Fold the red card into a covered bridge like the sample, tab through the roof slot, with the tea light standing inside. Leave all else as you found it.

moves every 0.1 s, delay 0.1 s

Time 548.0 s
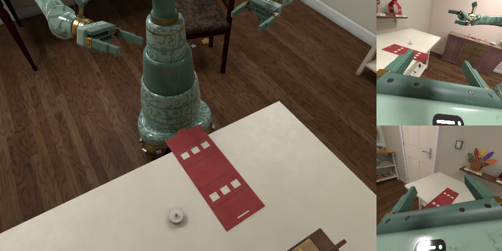C553 R466619405592506460465462414110e377598486 L552641466428506431431502572110e575604566

hold
B501500500
B503498500
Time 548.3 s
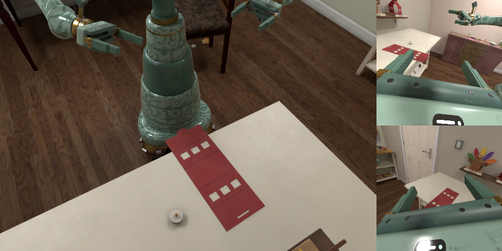C553 R466619405592506460465462414110e377598486 L552641466428506431431502572110e575604566

R500500500 B506496501
B510495502
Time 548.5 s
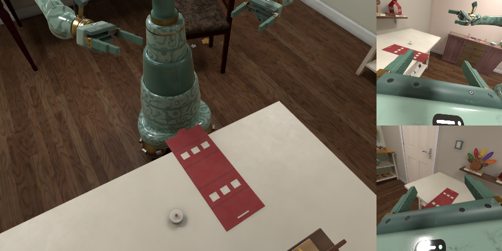C553 R466619404592506460465462414110e377598485 L552641465428506431431502572110e575604566

B514493502
B517491502
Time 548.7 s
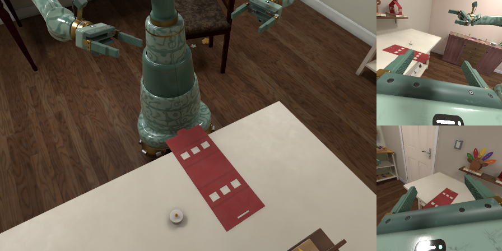C553 R466619401592506460465462414110e377598483 L552641463428506431431502572110e575604564

B519490503
B522489503
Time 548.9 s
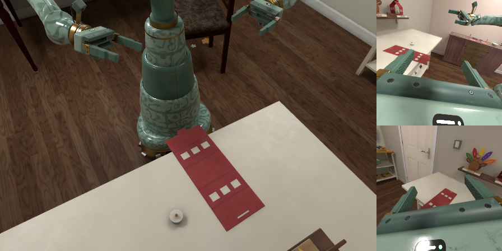C553 R466619397592506461466462414110e377598478 L552641458428506431431502572110e574604560

B524487503
B527486504
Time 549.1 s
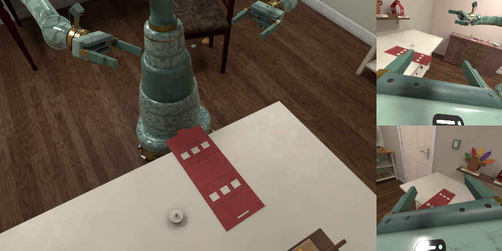C553 R466619390592506461466462414110e377598470 L552641452429506430430502572110e573604552

B529485504
B531484504
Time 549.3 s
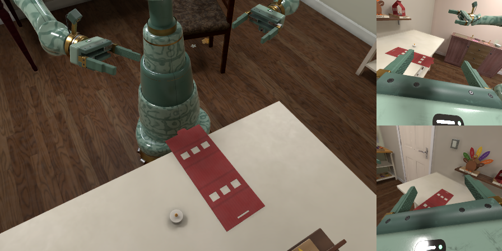C553 R467619385592506462467462414110e377598466 L552641447429506430430502571110e573604549

B533482505
B535482505
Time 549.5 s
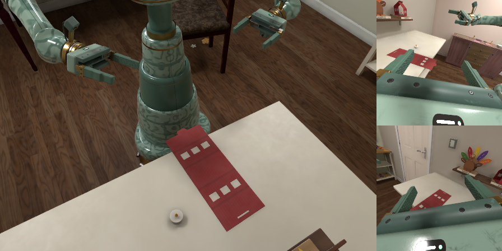C553 R467619375593506463467462413110e376598453 L551641438430506429429502571110e572604539

B536481505
B536481505
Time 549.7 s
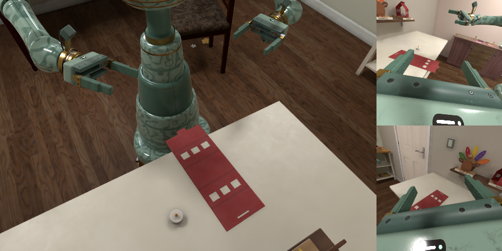C553 R467619368593506463468462413110e376598449 L551641432430506429429502570110e571604535

B536481505
B536481505
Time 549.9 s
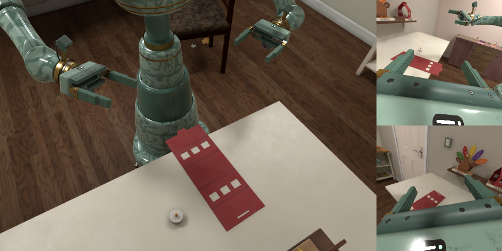C553 R468619357593506464469462413110e376598434 L551641422431506428428502570110e570604523

B537481505
B537481505
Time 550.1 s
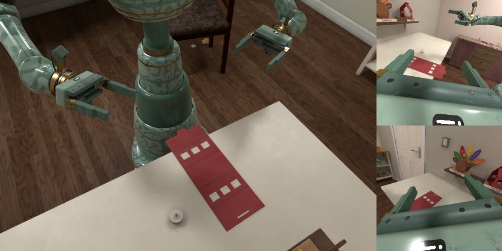C553 R468619350593506465469462413110e376598430 L551641416431506428428502569110e570604519

B536482505
B534482505
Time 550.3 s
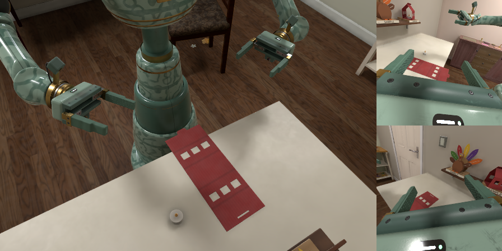C553 R469619339594506465470462412110e376598415 L552641405432506427427502568110e569604507

B533482505
B531483505
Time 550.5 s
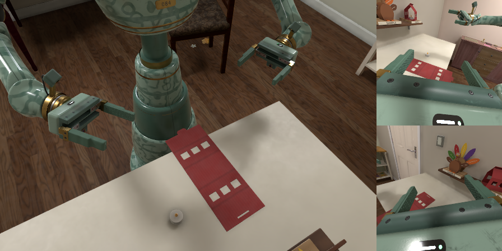C553 R470619331594506466471462412110e376598406 L552641398432506427427502568110e568604499

B529485504
B528486503
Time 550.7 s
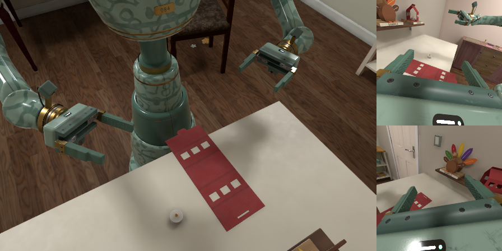C553 R470619324594506467471462412110e376598399 L552641391433506426426502567110e568604492

B526487503
B522488503
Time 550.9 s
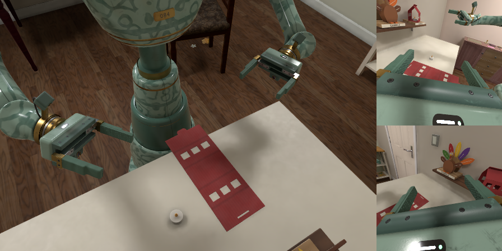C553 R470619319594506467472462412110e376598395 L552641386433506426426502567110e568604489

B519489503
B517491503
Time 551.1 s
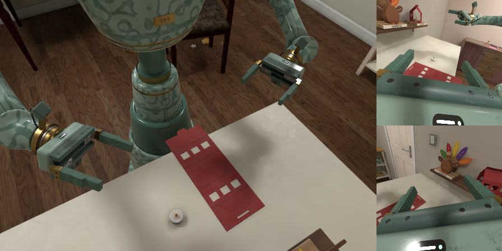C553 R471619312594506468472462412110e376598386 L552641380433506426426502567110e567604482

B514493502
B511495501
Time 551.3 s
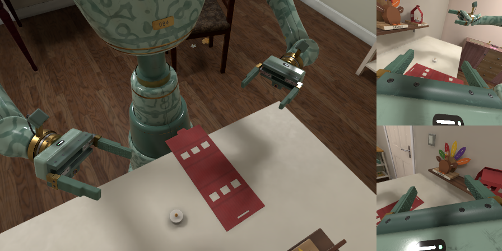C553 R471619310595506468472462412110e376598384 L552641378434506425425502566110e567604480

B508496501
hold
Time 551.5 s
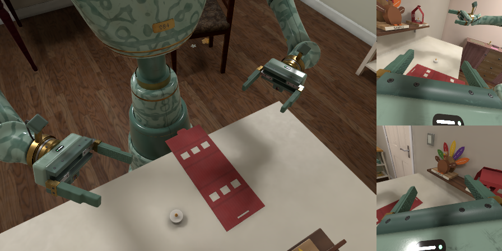C553 R472619307595506468473462412110e377598380 L553641375434506425425502566110e567604477

hold
hold
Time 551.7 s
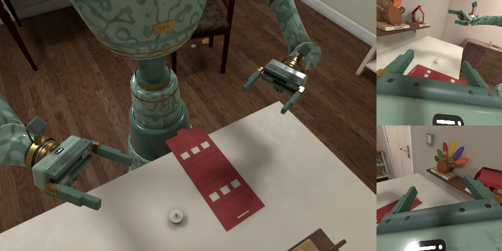C553 R472619306595506468473462412110e377598380 L552641375434506425425502566110e567604477

hold
hold
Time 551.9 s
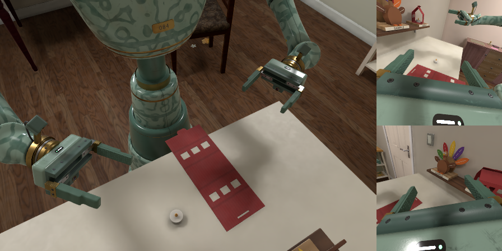C553 R472619307595506468473462412110e377598380 L552641375434506425425502566110e567604477

hold
hold
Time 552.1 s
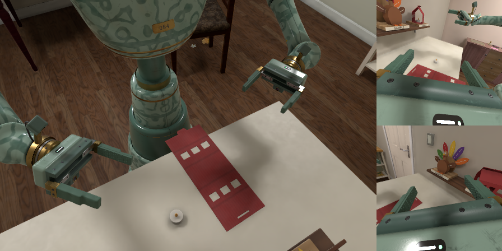C553 R472619307595506468473462412110e377598380 L552641375434506425425502566110e567604477

hold
hold
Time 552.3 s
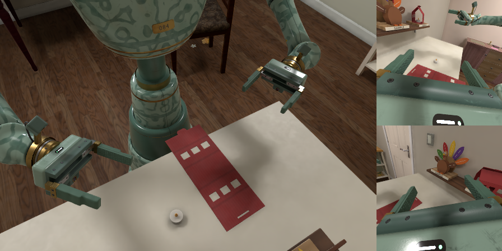C553 R472619307595506468473462412110e377598380 L552641375434506425425502566110e567604477

hold
hold
R500499500e497502499 L500499500e501503502
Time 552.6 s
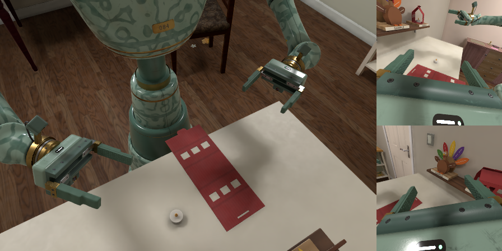C553 R472619307595506468473462412110e377598380 L552641375434506425425502566110e567604477

Re496504498 Le502505504
Re495505498 Le503506505
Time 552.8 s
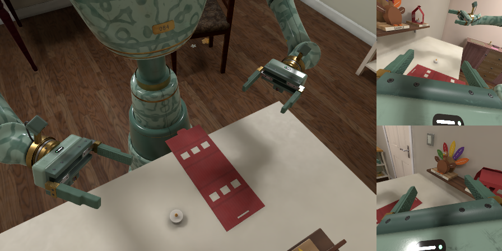C553 R472619307595506468473462412110e376598380 L552641375434506425425502566110e567605477

Re495504498 L500499500e503507505
Re494505497 Le503508505
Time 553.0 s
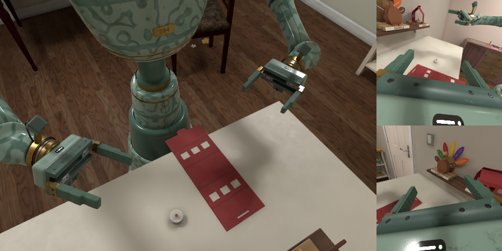C553 R472619307595506468473462412110e375600379 L552641375434506425425502566110e568607478

Re493506496 Le503509506
R500498500e493506496 Le504510506
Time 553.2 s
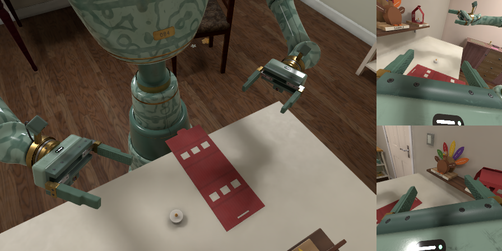C553 R472619307595506468473462412110e374601379 L552641375434506425425502566110e568608479

Re493507496 Le504511506
Re492507495 Le505512506
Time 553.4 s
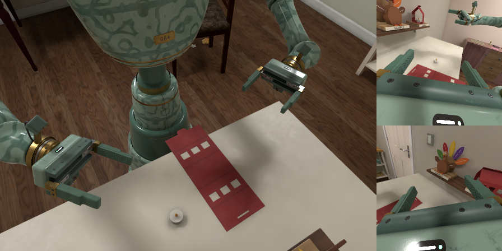C553 R472619307595506468473462412110e372603377 L553641375434506425425502566110e569611481

Re491508494 L499499500e505513506
Re491507493 Le506513506
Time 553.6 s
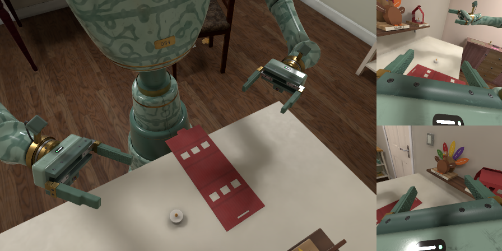C553 R472619307595506468473462412110e370604376 L552641375434506425425502566110e571614482

R500499500e491507493 Le506513506
Re492507493 Le506514505
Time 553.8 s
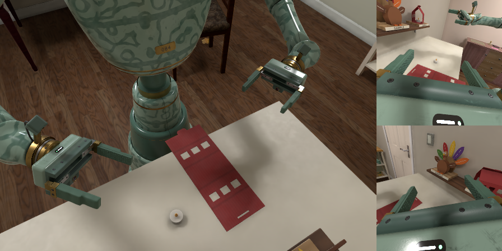C553 R472619307595506468473462412110e369605375 L552641375434506425425502566110e571615483

R500499499e492507492 Le506514505
Re492506492 Le507514505
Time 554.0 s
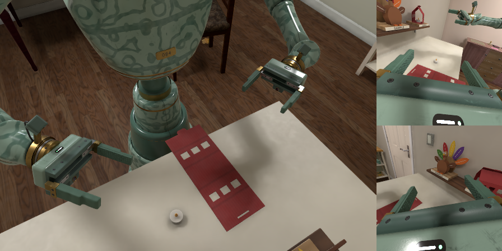C553 R472619307595506468473462411110e367606374 L552641375434506425425502566110e573618484

Re492505492 Le507513504
Re492505493 L499499500e507513504
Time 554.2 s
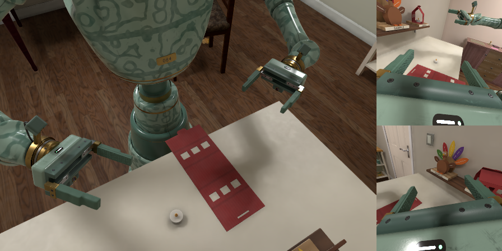C553 R472619307595506468473462411110e364608371 L553641375434506425425502566110e575622486

R500499500e493505493 Le507513503
Re493504492 Le507513503
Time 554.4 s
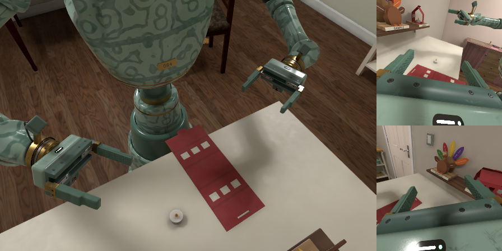C553 R472619307595507468473462411110e364609370 L552641375434506425425502566110e576624486

Re493503492 Le507513502
R500499500e494503493 Le507513502
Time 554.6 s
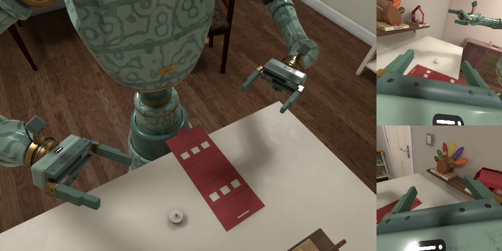C553 R472619307595506468473462411110e362609368 L552641375434506425425502566110e577626487

Re494503493 Le507512502
Re495503493 L500500500e508512501
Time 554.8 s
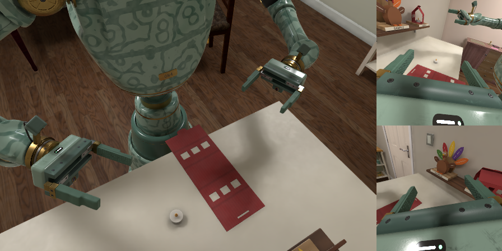C553 R472619307595507468473462411110e360610365 L552641375434506425425502566110e579630488

Re495503494 Le508513501
Re495503494 Le508512501
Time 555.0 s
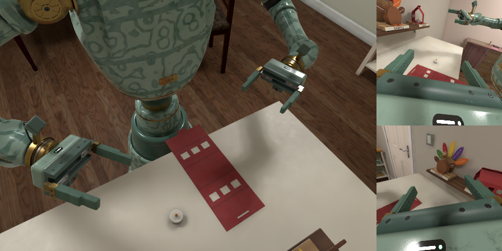C553 R472619307595507468473462411110e360610365 L552641375434506425425502566110e580631488

Re496502494 Le508512501
Re496502494 L499500500e508512500
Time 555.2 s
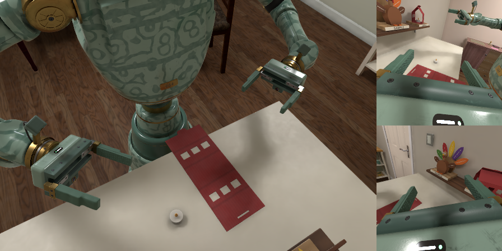C553 R472619307595507468473462411110e359611363 L553641375434506425425502566110e582634488

R500499500e497502495 Le507512500
Re497503496 Le507511500
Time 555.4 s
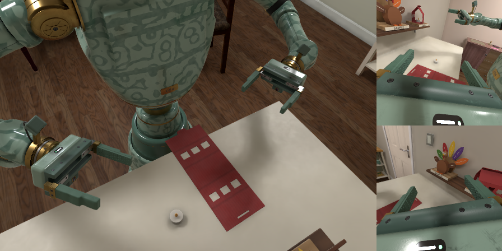C553 R472619307595507468473462411110e357611361 L552641375434506425425502566110e585638488

Re498503497 Le507510500
Re498503498 Le506509499
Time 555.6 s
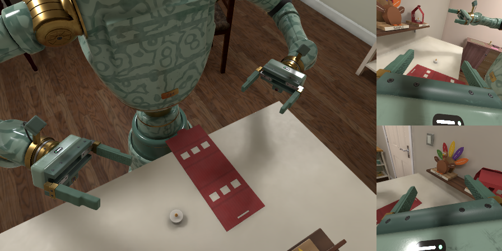C553 R472619307595507468473462411110e357612360 L552641375434506425425502566110e586640489

R500500500e499503499 Le504508499
Re499503499 Le503507499
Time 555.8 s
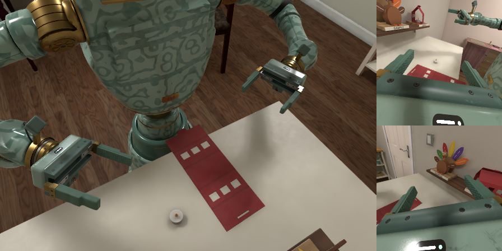C553 R472619307595507468473462411110e357612360 L552641375434506425425502566110e587641488

Re499503500 Le503505499
L499501500
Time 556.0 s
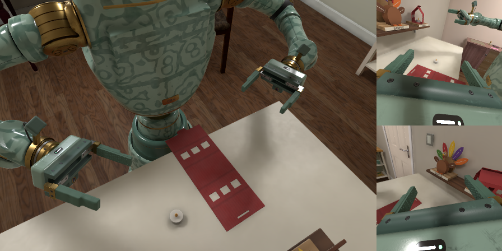C553 R472619307595507468473462411110e357612360 L552641375434506425425502566110e588642488

Re499502500 Le502504499
hold
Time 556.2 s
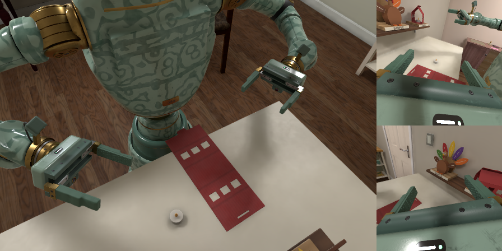C553 R472619307595507468473462411110e356613360 L552641375434506425425502566110e588642488

hold
hold
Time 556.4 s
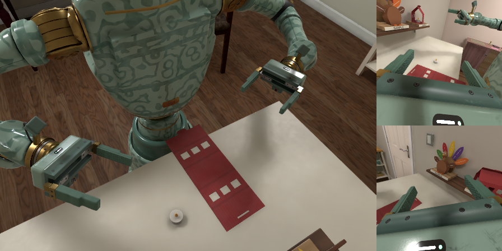C553 R472619307595507468473462411110e356613359 L552641375434506425425502566110e589643488

hold
hold
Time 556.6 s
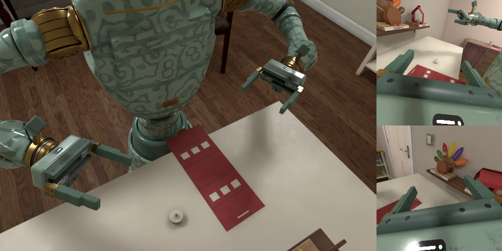C553 R472619307595506468473462411110e356613359 L552641375434506425425502566110e589643488

hold
R502509501501499501500 L495508502502501498500
R504517503502498503500 L488515505503503497500
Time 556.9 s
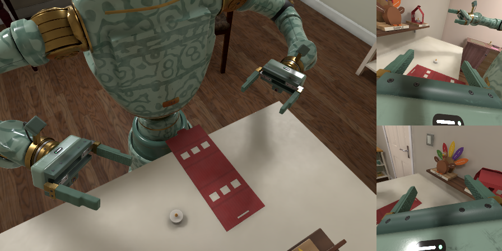C553 R472619307595506468473462411110e356613359 L552641375434506425425502566110e589643488

R505524503503497505500 L483521506504503496500
R506528503505496506500 L482525507505503495500
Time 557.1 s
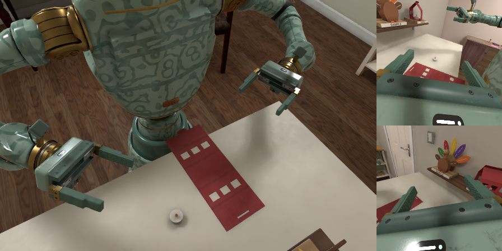C553 R473623307595509470475463411110e357613359 L550644376433509427426502568110e589642488

R507529504505495506460 L481526508505504494474
R507527504504496505460 L482524507504504494500
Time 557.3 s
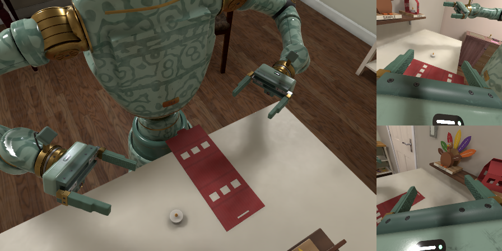C553 R474629308595514473479465409110e358612357 L546649377432514428428502569110e590641489

R505524503504497505465 L484520506504503495500
R504523503504497505500 L487518505504503496500
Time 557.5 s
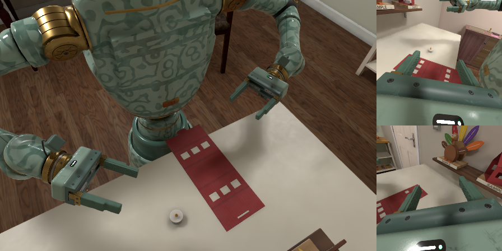C553 R476636309595519477484468407069e360612353 L541656379430520431430503572084e591640488

R504522503503497505500 L487518506504503496500
R505522504503496504500 L487518506504502496500
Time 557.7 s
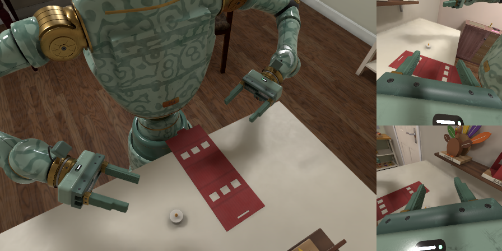C553 R477640309595523480487469406066e361614352 L538660380429524434432503573084e592639486

R506531505505495506500 L481526508505503494500
R508543506507494509500 L473537510507505491500
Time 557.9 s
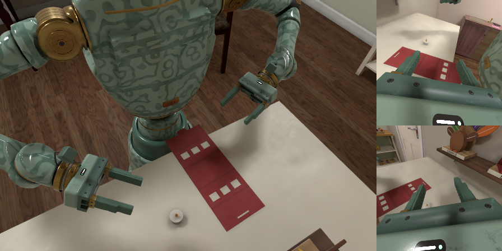C553 R478645310595526483491471405066e363617350 L535664381429528435433503574084e593639485

R510550506508493510500 L469543512508507490500
R510553507509492511500 L468544513509507490500
